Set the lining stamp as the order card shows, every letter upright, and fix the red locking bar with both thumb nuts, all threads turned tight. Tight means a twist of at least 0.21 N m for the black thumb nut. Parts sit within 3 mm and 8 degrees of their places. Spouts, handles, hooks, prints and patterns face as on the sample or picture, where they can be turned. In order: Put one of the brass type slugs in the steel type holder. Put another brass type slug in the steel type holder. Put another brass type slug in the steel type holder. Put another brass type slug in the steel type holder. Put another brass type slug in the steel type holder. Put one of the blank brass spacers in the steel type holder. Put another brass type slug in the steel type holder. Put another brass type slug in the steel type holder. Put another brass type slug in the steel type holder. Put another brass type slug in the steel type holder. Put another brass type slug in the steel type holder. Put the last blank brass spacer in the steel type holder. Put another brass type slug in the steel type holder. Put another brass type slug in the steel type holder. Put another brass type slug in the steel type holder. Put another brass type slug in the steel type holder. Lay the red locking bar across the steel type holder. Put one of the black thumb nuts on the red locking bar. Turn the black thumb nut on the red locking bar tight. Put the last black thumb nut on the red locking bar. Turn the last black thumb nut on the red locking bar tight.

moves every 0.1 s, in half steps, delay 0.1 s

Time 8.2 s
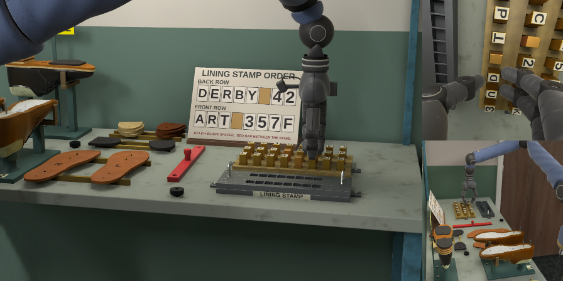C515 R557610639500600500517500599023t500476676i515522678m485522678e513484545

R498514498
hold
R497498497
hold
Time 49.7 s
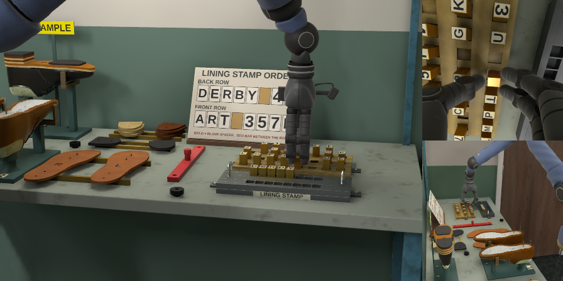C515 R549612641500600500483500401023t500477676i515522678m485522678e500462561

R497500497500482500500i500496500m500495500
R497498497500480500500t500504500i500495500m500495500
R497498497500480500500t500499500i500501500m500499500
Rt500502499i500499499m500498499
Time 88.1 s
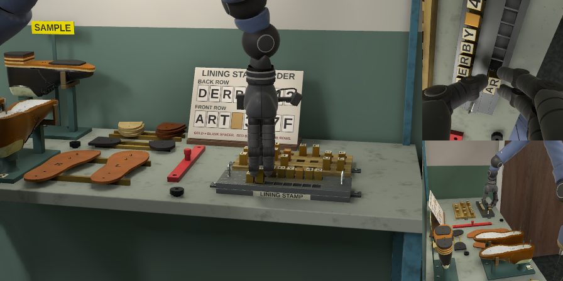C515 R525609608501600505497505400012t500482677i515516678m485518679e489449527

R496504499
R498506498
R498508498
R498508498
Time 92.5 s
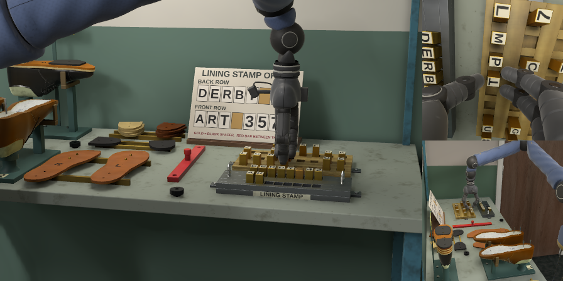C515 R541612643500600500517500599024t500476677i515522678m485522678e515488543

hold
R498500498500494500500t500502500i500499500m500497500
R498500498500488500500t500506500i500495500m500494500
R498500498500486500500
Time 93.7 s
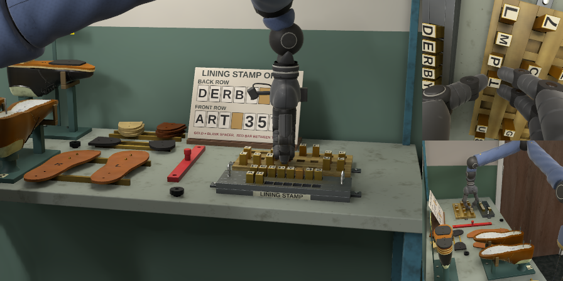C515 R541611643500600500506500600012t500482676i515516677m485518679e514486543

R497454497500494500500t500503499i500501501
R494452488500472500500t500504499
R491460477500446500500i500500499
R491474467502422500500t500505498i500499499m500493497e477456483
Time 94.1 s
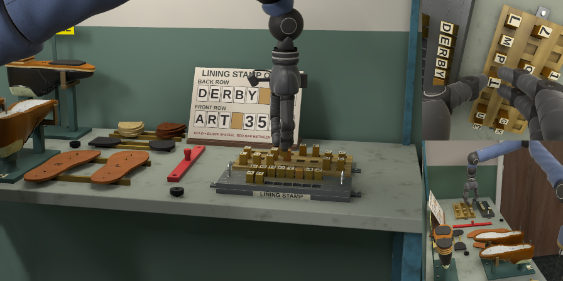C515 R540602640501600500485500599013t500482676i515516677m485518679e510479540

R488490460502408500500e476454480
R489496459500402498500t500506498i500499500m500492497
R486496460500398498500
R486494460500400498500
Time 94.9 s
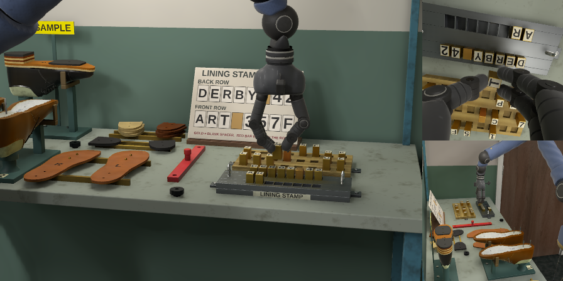C515 R535602624501600502400501494012t500483676i515516677m485518678e497458533

R486494460500404498500
R488494460500402498500
R488496460501404496500
R488496460501404496500
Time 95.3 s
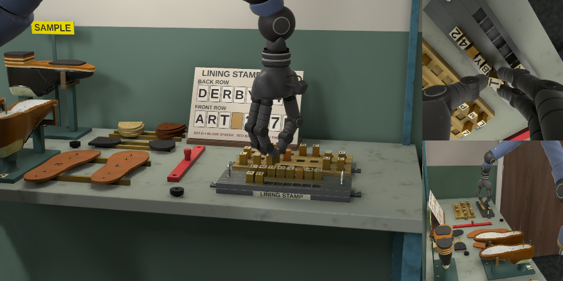C515 R533601615501600503431503428012t500483676i515516677m485518678e489448531

R488496462501406496500
R489496465501412496500
R490500471501434496500e500502484
R494506482500456498500e515520477
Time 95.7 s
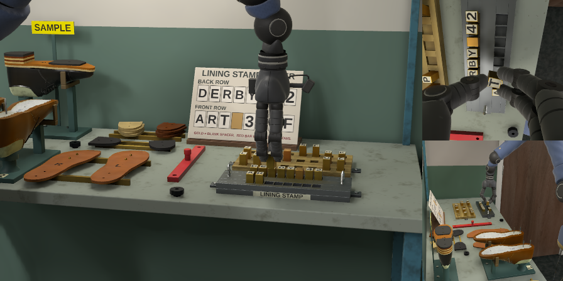C515 R531602608501600505487505401012t500483676i515516677m485518678e484443530

R494518490500478500500e520524492
R495526497500492500500
R494522499
R496514499
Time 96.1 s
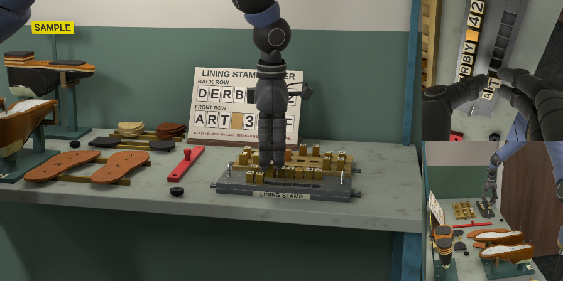C515 R530607608501600505498505400012t500483676i515516677m485518678e487447529

R496508499
R498502498
hold
hold
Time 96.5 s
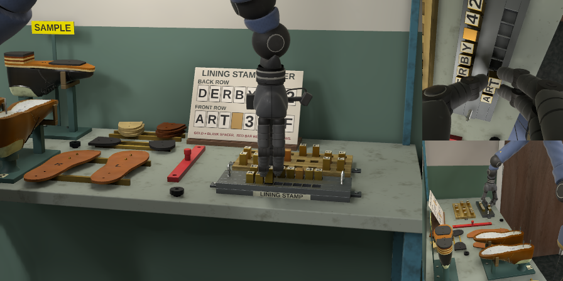C515 R530609607501600505497505400012t500483676i515516677m485518678e488448529

hold
R498498500
hold
R496500499
R494504499
R497506497
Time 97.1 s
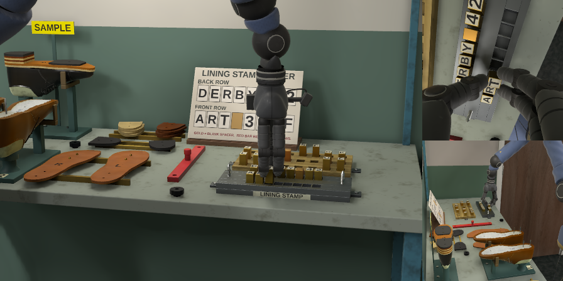C515 R529609608501600505497505400012t500483676i515516677m485518678e489448529

R498506498
R498506498
R498508498
R498504498
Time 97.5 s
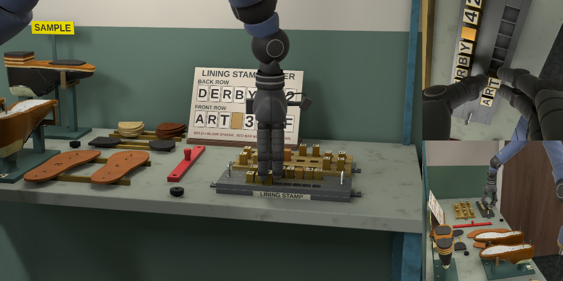C515 R529612608501600505497505400012t500483676i515516677m485518678e490450530

hold
hold
R497498497t500503499m500496498
Rt500501500m500499500
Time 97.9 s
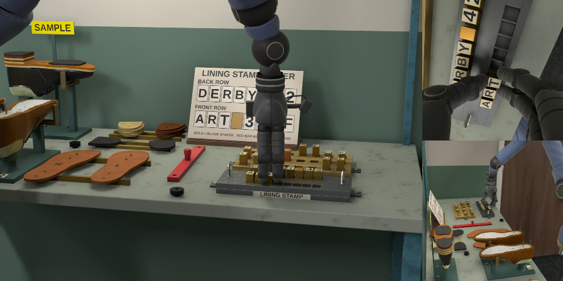C515 R529612608501600505497505400012t500482676i515516677m485518678e490450530

Rt500498500i500502500m500502500
R498496498t500497500i500504500m500503500
R498488498494500501500t500496500i500505500m500504500
R498480500489500502500i500503500
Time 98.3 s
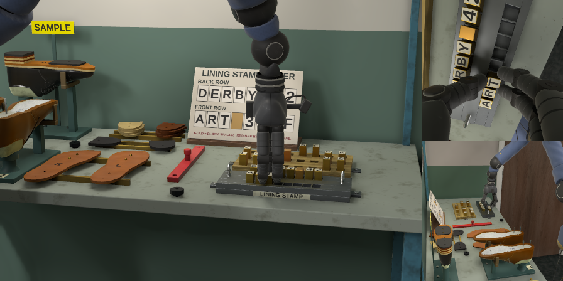C515 R529612607501600504497504400017t500479677i515518677m485520678e490449531

R498470502
R499464504
R503468521500502500500t500499500i500501501
R510478545500504500500i500502501
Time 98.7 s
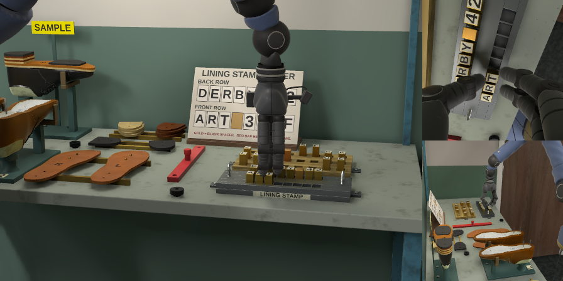C515 R530606608500600500497500400021t500477677i515520677m485522679e488446534

R519490570500506500500
R524498585500508500500
R523498589500508500500i500501500
R523496589500508500500
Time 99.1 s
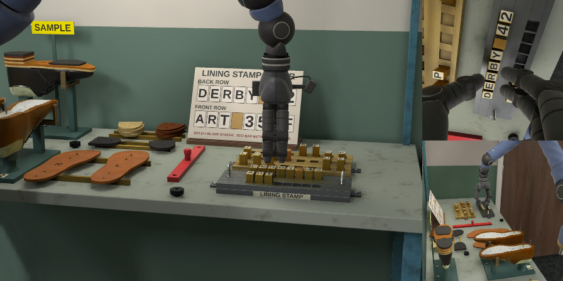C515 R535605625500600499492499400023t500477677i515521678m485522679e493452546

R523494589502508498500
R523496589502508498500
R522496583502506498500
R520498576502506498500e510528572
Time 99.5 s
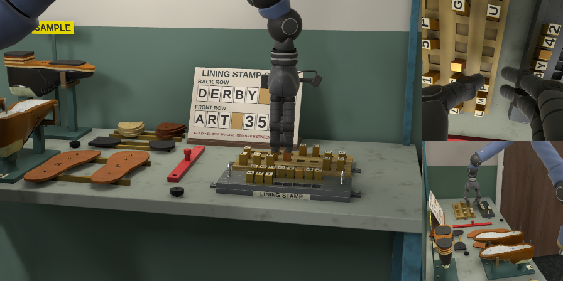C515 R541604645500600499486499401023t500477677i515522678m485522679e497457561

R514502556e508524557
R509504535500504500500e510524539
R503514515
R500526502502500498500
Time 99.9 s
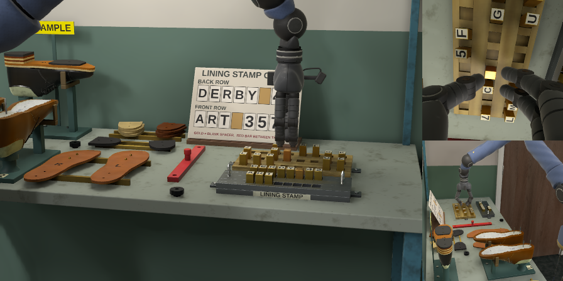C515 R544606656500600499482499402023t500477677i515522678m485522679e498461571

R498526498
R498518498
R497508497
R497502497
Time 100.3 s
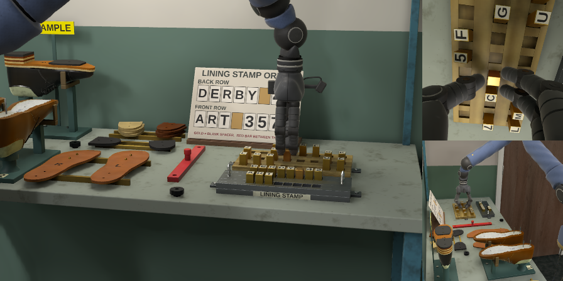C515 R544612656500600500483500401023t500477677i515522678m485522679e500464571

hold
hold
R498498500500496500500t500505500i500496500m500495500
R498500500500492500500t500506500i500495500m500494500
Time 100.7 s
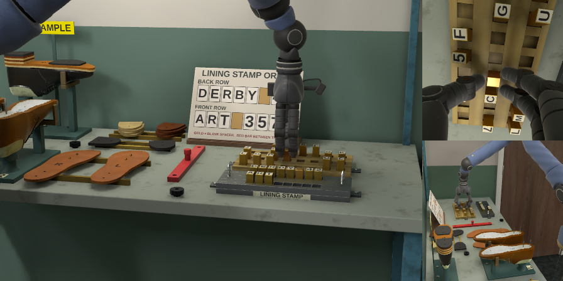C515 R544612656500600500484500401022t500477677i515522678m485522679e500464571

R498500500500490500500m500494500
R497498497500490500500t500504500i500495500m500498499
R497496497500494500500t500503499i500499500m500497499
Rt500506498i500498499m500495498
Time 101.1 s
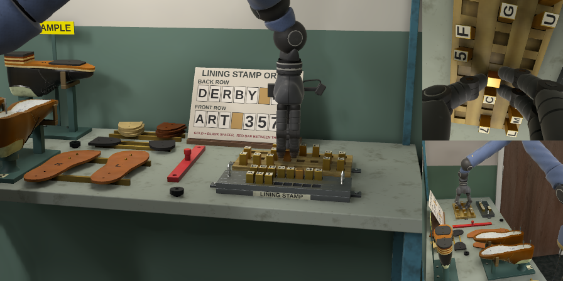C515 R544613656500600500490500400014t500481677i515517678m485518679e499463572

Rt500504498i500499499
Rt500506498i500497499m500494498
R498496498t500505498
hold
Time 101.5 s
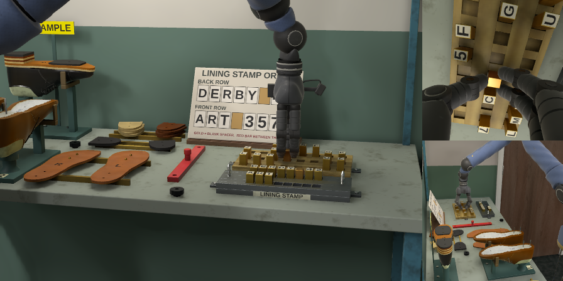C515 R544613656500600500490500400013t500482677i515517678m485518678e499463572

R498490498
R498480500
R496464499
R495454495
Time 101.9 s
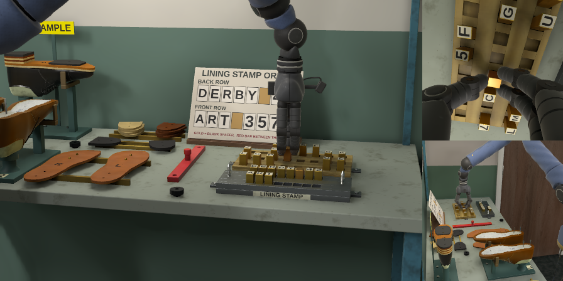C515 R544609656500600500490500400012t500482677i515516678m485518678e498461571

R494452474500498500500t500506498m500493498
R491458451502498498500i500497499
R488474426502498498500t500507498m500492498
R485490411502496500500
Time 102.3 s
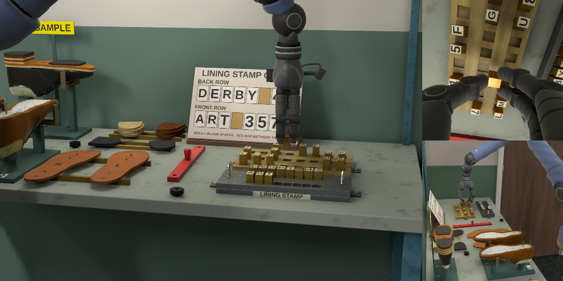C515 R542602646501600501492501400012t500483677i515516678m485518679e495455559

R484496406502496500500
R485496404502496500500
R483496404502496500500
R482496406e481480438
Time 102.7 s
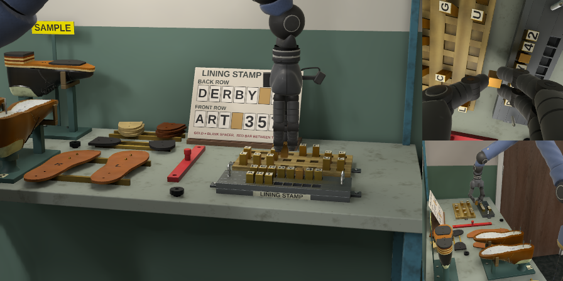C515 R539602626501600504495504400011t500483677i515516678m485518679e492451541

R483496410500498498500
R485496419500496498500
R489500438
R491506459
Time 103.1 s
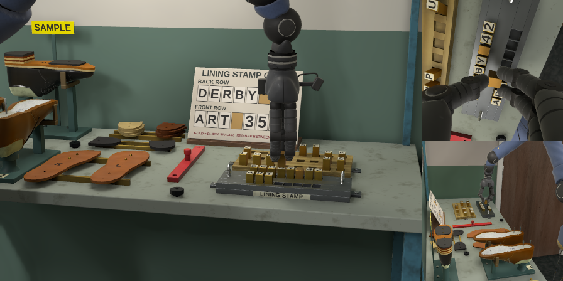C515 R535602609501600505497505400011t500483677i515515678m485518679e487446529

R494516480
R495522495
R496522499
R496516499
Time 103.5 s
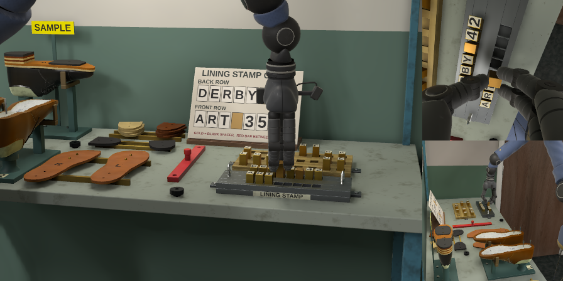C515 R535607607501600504497504400011t500483677i515515678m485518679e488448528

R497508497
R497502497
hold
R498496500
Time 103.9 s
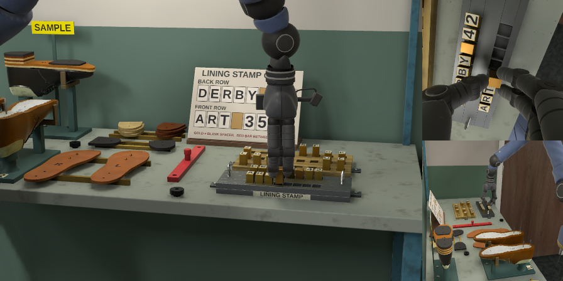C515 R535609606501600504497504400011t500483677i515515678m485518679e489449529

hold
hold
R498496498502500500500m500491496
R496498499502506500500
R496500501500512500500
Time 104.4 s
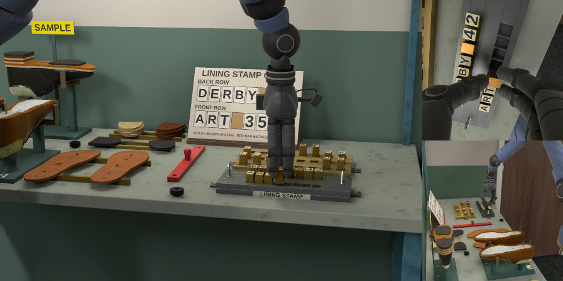C515 R535609606501600505495505400011t500483677i515515677m485518679e490450528

R495502503
R496504501500502500500
R497506497
R497506497
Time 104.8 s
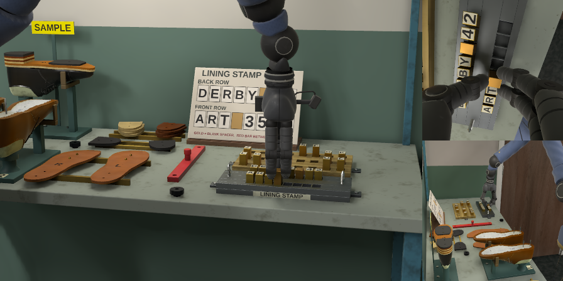C515 R534610607501600505491505400011t500483677i515515677m485518678e491451528

R498506498
R498506498
R498504500
hold
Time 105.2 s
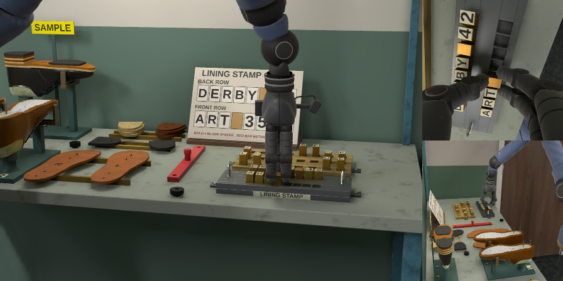C515 R534613607501600505492505400011t500483677i515515677m485518678e492452529

hold
Rt500505498i500499500m500494498
Rt500502499i500499500m500498499
R498496498t500499500i500501500m500501500
R498494498t500498500i500502500m500502500
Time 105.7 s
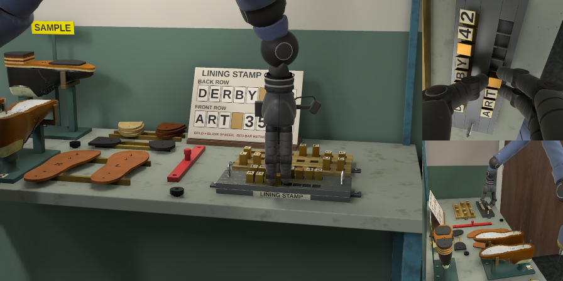C515 R534612607501600505492505400012t500482677i515515678m485519679e492452529

R498488498496500501500t500497500i500504500m500503500
R498480500491500502500t500496500i500505500m500504500
R498470502t500495499i500506500
R500464502496506501500i500503500m500501499
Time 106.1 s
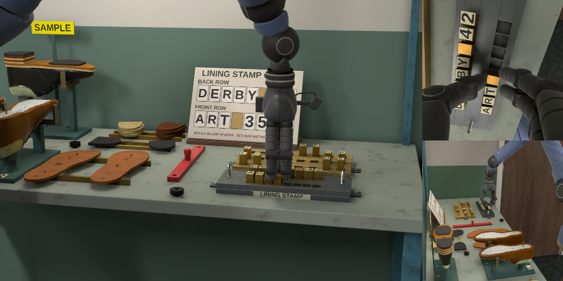C515 R534609607500600501492501400021t500478677i515520678m485523679e490450531

R509468506498528500500t500498500
R521478515500554500500i500501500
R532488523500578500500
R537496529500596500500
